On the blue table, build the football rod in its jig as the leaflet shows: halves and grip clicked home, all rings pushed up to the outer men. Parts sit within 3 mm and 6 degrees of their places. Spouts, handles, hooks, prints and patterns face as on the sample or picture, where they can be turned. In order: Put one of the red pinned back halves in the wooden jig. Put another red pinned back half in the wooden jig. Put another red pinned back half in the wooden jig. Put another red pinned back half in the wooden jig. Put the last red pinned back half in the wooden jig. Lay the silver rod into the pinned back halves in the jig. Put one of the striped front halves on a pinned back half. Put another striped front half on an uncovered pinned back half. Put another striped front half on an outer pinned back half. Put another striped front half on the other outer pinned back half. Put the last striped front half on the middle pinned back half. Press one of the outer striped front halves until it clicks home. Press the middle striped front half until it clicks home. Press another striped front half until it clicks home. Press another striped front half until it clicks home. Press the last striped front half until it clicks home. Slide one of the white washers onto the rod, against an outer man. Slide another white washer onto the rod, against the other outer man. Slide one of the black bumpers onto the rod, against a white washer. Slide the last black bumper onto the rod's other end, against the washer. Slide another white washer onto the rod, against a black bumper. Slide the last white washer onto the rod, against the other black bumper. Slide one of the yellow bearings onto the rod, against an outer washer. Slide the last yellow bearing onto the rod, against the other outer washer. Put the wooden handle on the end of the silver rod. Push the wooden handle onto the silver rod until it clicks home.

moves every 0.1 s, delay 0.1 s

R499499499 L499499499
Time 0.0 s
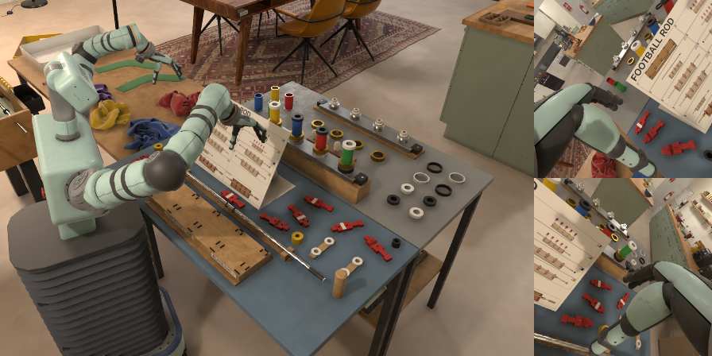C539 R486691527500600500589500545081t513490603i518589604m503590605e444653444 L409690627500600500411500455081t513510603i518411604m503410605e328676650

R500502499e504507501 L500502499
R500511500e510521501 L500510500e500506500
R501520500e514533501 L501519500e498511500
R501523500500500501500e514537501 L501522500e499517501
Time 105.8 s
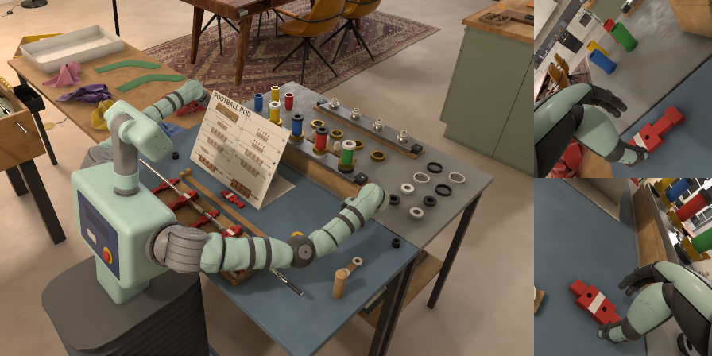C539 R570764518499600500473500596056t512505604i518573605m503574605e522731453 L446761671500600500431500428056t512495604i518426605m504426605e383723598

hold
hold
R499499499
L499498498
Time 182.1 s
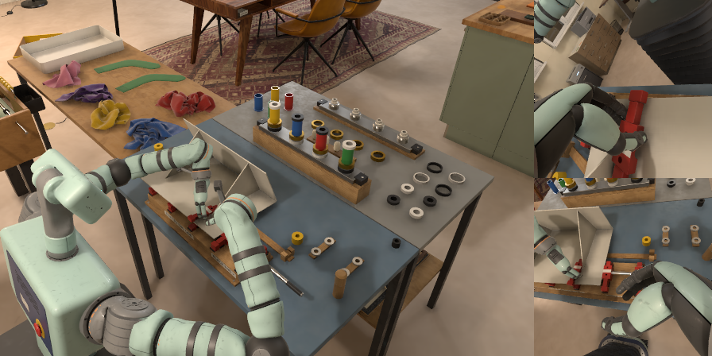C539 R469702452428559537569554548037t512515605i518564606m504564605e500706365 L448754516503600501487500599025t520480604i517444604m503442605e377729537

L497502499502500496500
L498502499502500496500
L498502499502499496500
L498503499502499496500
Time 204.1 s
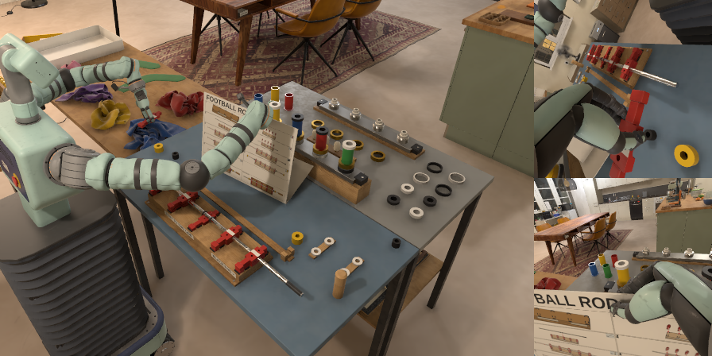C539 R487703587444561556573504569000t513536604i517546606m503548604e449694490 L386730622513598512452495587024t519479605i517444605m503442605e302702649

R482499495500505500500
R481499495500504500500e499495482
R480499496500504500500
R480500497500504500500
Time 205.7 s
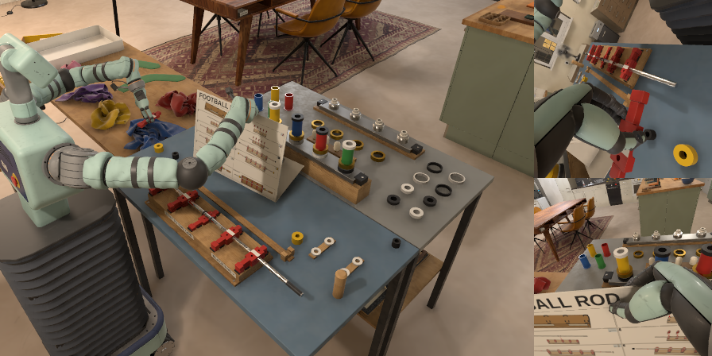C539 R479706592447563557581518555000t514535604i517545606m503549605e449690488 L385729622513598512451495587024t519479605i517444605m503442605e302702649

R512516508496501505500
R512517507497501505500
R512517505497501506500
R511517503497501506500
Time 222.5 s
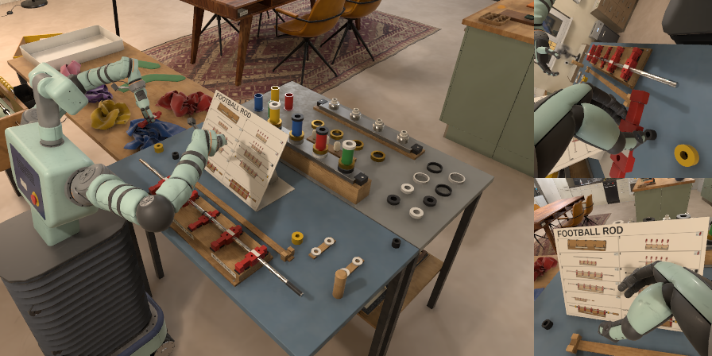C539 R452713556449563559583517554049t513509604i518570605m503570605e432689447 L386729622513598512452495587024t519479605i517444605m503442605e307712657

Re502500501
Re502501501
Re502501501
Re502500501
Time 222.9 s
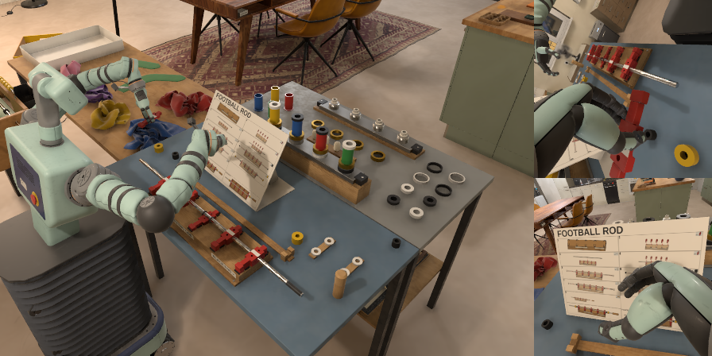C539 R452713556449563559583517554049t513509604i518570605m503570605e432689447 L386729622513598512452495587024t519479605i517444605m503442605e307712657

Re502500501
Re502501501
hold
hold
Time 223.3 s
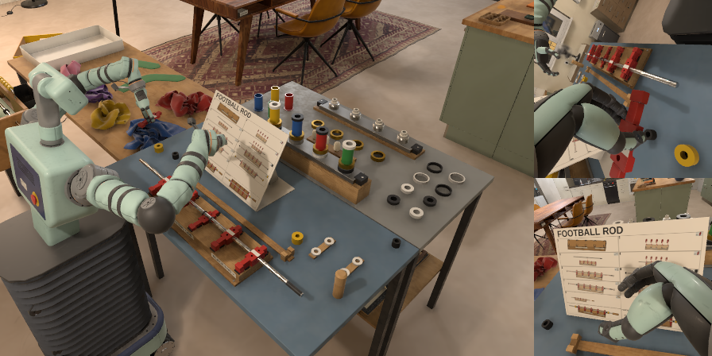C539 R452713556449563559583517554049t513509604i518570605m503570605e432690447 L386729622513598512452495587024t519479605i517444605m503442605e307712657

hold
B499497500
B495490500
B491481500
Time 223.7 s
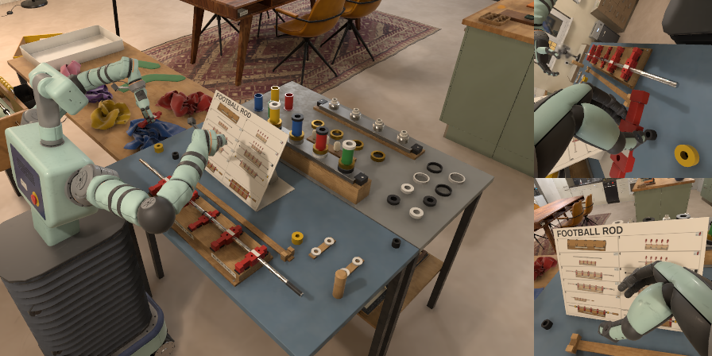C539 R453713556449563559583517554049t513509604i518570605m503570605e432690447 L386730622513598512452496587024t519479605i517444605m503442605e307712656

B487473500
B484465499
B480457499
R500499498 B477451500
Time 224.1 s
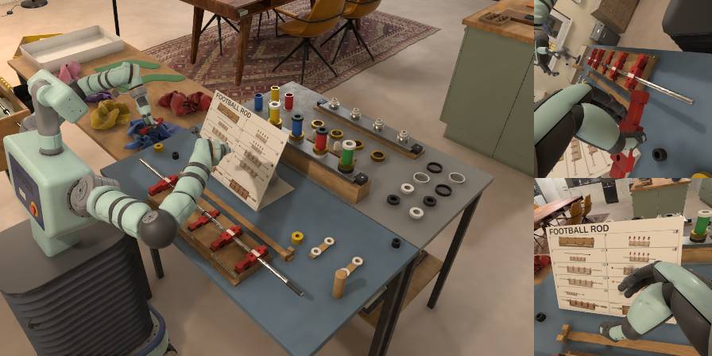C539 R457713541449563559583517553049t513509604i518570605m503570605e436691434 L391729607513598512452495587024t519479605i517444605m503442605e311712644

B475447500
B474443499
B472440499
B472439499
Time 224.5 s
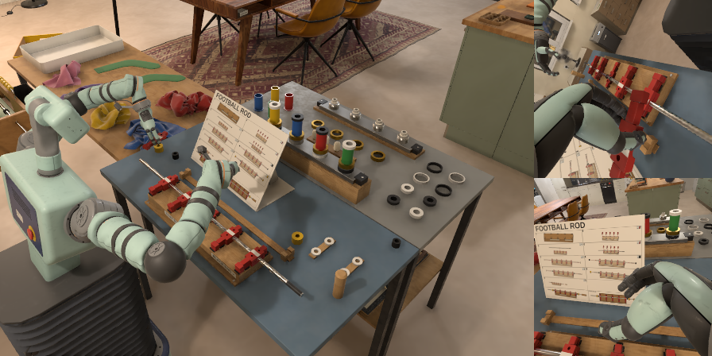C539 R466713516449563559583517553049t513509604i518570605m503570605e444690410 L399729582513598512452495587024t519479605i517444605m503442605e320712620

B472439500
B472441500
B473444499
B476448499
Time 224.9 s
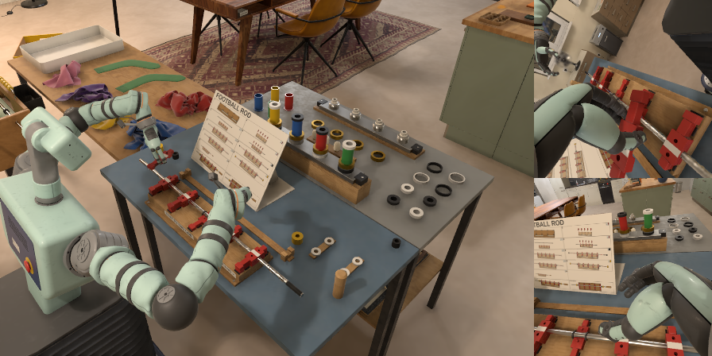C539 R476713487449563559583517553049t513509604i518570605m503570605e454690382 L409729554513598512452495588024t519479605i517444605m503442605e329712592

B479453499
B482460500
B485467500
B488475500
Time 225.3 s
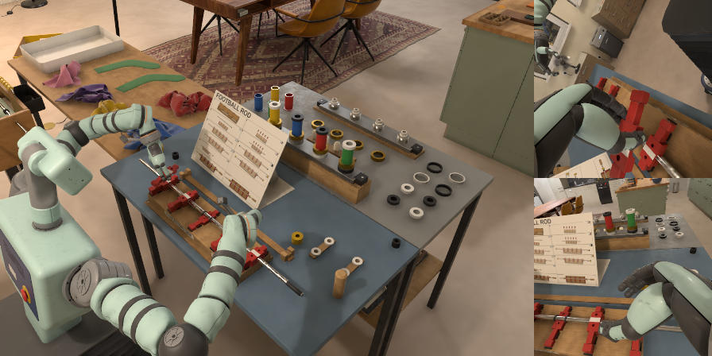C539 R483713467449563559583517553049t513509604i518570605m503570605e461690360 L417729533513598513452495588024t519479605i517444605m503442605e337712570

B492484500
hold
hold
hold
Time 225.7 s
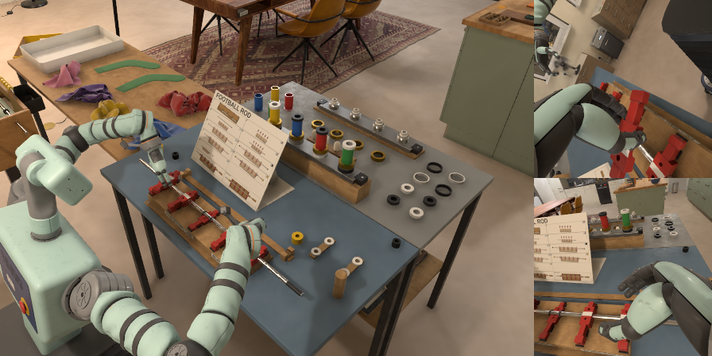C539 R484713460449563559583517553049t513509604i518570605m503570605e464690352 L418729527513598513452495588024t519479605i517444605m503442605e339712562

hold
hold
hold
hold
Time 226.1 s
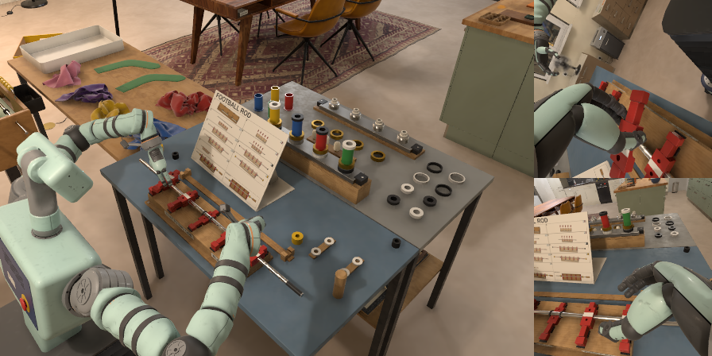C539 R484713461449563559583517553049t513509604i518570605m503570605e463690352 L418729528513598512452495588024t519479605i517444605m503442605e339712563

hold
hold
hold
R499498499499499498500
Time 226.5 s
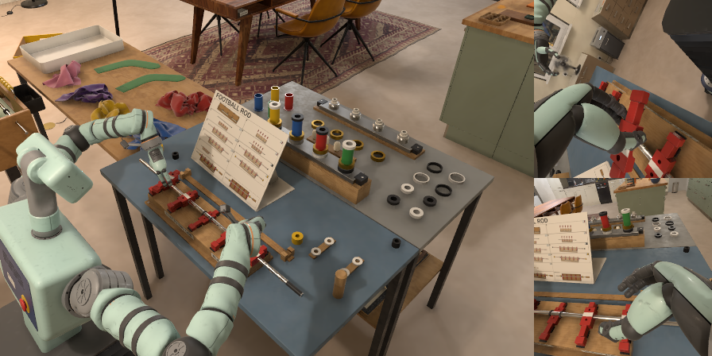C539 R484713461449563559583517553049t513509604i518570605m503570605e464690352 L418730528513598512452495588024t519479605i517444605m503442605e339712563

R499498499498497495500
R499498500496495492500
R500498502493492489500
R499498504491488486500
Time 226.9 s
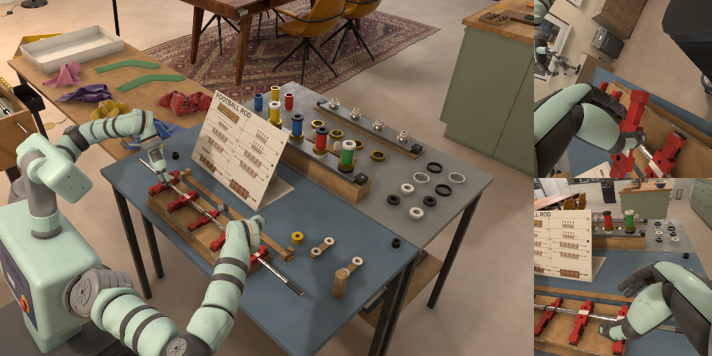C539 R485713461452570553581512557049t513509604i518570605m503570605e464689353 L418729527513598512452495588024t519479605i517444605m503442605e339712563

R498499505490485484500e509487515
R496500507490482483500e511491518
R495502509490479482500e514495522
R493503511491476482500e516500524
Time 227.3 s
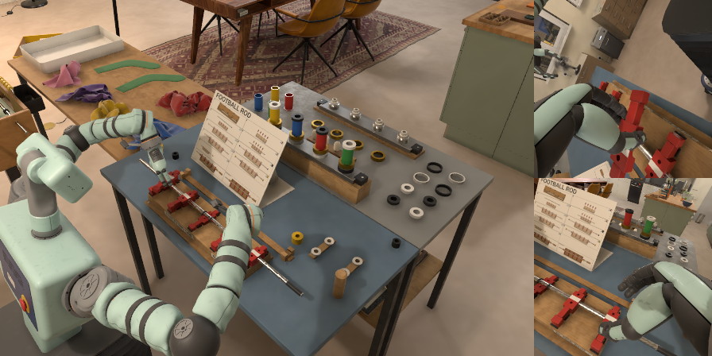C539 R484714463461587530566504575049t513509604i518570605m503570605e467684359 L418730528513598512452495588024t519479605i517444605m503442605e339712563

R491504513492474483500e518505525
R490505513494472485500e519512526
R491506511496472487500e518518523
R493507508498473489500e517524520
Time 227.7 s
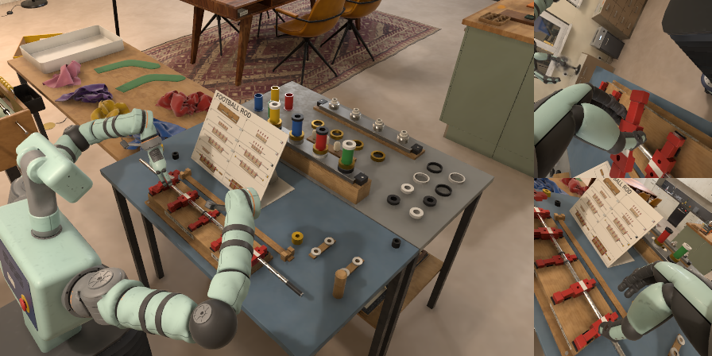C539 R482717468478597506532501595049t513509604i518570605m503570605e475686369 L418730528513598512452495588024t519479605i517444605m503442605e339712563

R496506505501474491500e515528517
R499505502503476493500e513533513 Le501501500
R502505498505479494500e510536509 Le501502500
R505505495506483495500e507536506
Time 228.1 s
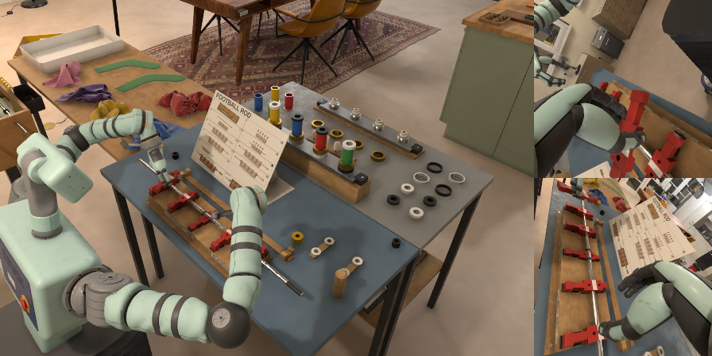C539 R481721470489599502494497600049t513509604i518570605m503570605e481698376 L418729528513598512452495588024t519479605i517444605m503442605e339712563

R507506492506486496500e504534502
R509505490506489496500e501529499
R509504490506492497500e500525499
R507503491504494498500e499519498
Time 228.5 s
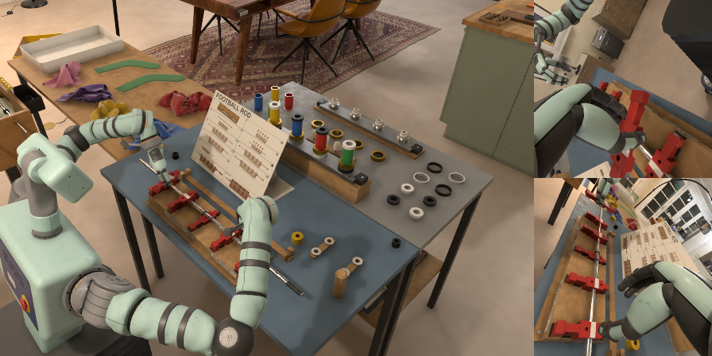C539 R485723467495599510474489596049t513509604i518570605m503570605e482712376 L418729528513598512452495588024t519479605i517444605m503442605e339712563

R504502493502496499500e500513501
R502500497501499499500
R500500499
hold
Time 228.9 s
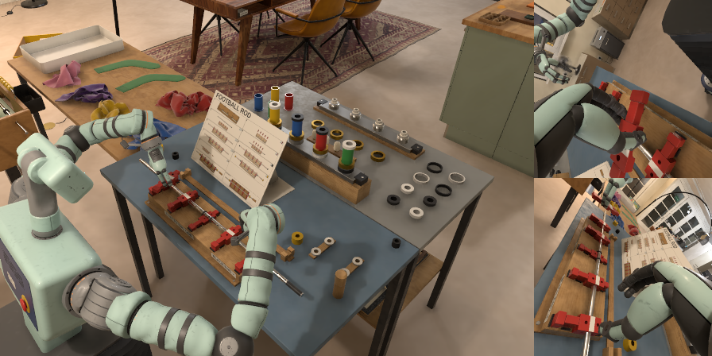C539 R488725464496599513469486594049t513509604i518570605m503570605e482718375 L418729527513598512452495588024t519479605i517444605m503442605e339712563

hold
L506505497500502500500
L514513493500504499500
L522521490499506499500
L529526488499507499500
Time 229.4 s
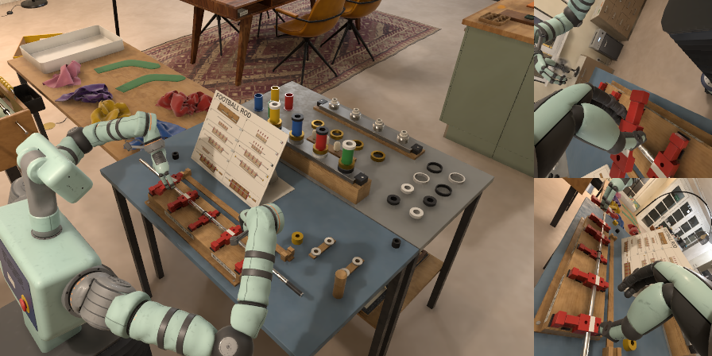C539 R488725464496599513469486594049t513509604i518570605m503570605e482718375 L421732526513598512455496589024t519479605i517444605m503442605e343715562

L532530487500508498500
L533531486500509498500
L532529486499508498500
L529527487499507498500
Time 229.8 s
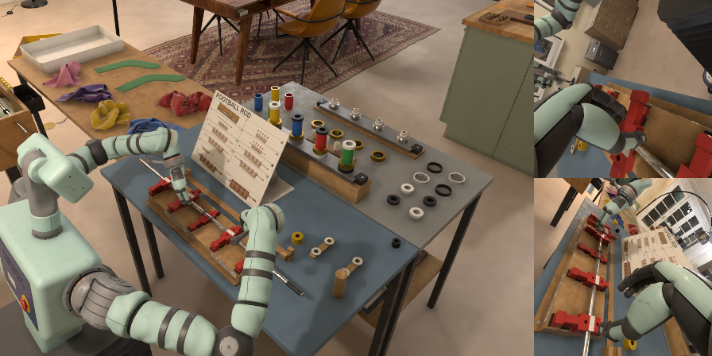C539 R488725464496599513469486594049t513509604i518570605m503570605e482717375 L436746521516598509466497594024t519479605i517444605m503442605e357724557

L522521490500506498500
L514513493500504499500
L506506496500502499500
hold
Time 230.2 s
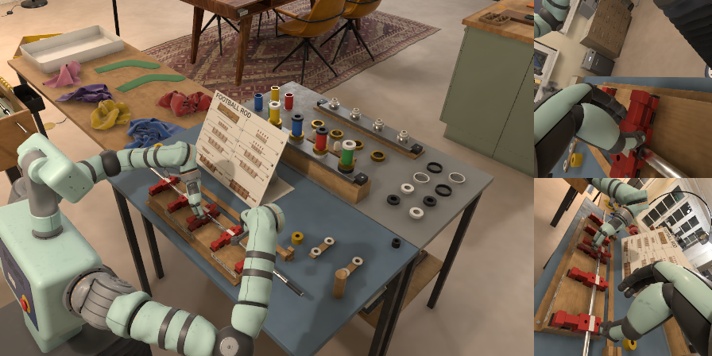C539 R488725464496599513469486594049t513509604i518570605m503570605e482717375 L446756516518598506475499597024t519479605i517444605m503442605e367730551

hold
hold
hold
L499499500500501500500
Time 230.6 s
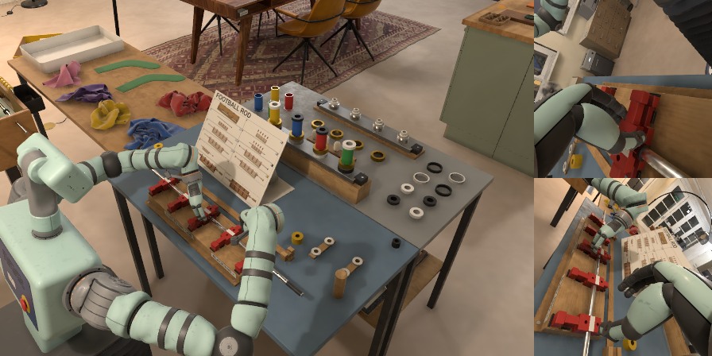C539 R488725464496599513469486594049t513509604i518570605m503570605e482717375 L447756516518598506475499597024t519479605i517444605m503442605e367731551

L499500500
L499500500
L499501500
L499501500
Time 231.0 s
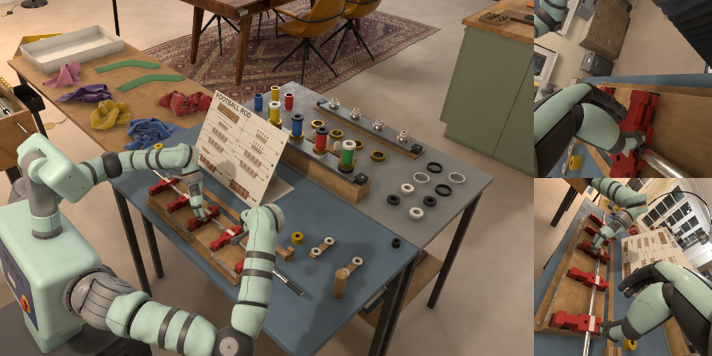C539 R488725464496599513469486594049t513509604i518570605m503570605e482717375 L447757516518598506476499597024t519479605i517444605m503442605e367731551

L498501500
L498502500
L499503500
hold
